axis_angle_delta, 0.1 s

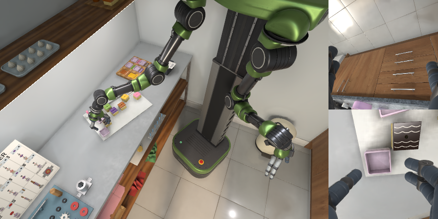R 687 -367 89, -1 1 -100, -100 -4 1, 64, tips 0 -41 145, 12 39 146, -12 40 146. L 175 521 214, 21 37 -90, -97 16 -16, 126, tips 0 75 145, 12 -74 147, -12 -74 147. Base. Camera 773 397 1119, -37 -46 -81, -75 66 -3

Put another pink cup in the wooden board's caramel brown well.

right position: 1.2 0.8 -1.9; rotation: 0.07 -1.00 -0.03 0.4; gripper: 6.4; thumb: 0.0 0.0 0.0; index: 0.0 0.0 0.0; middle: 0.0 0.0 0.0
left position: 0.0 0.0 0.0
base: 0.0 0.0 0.0
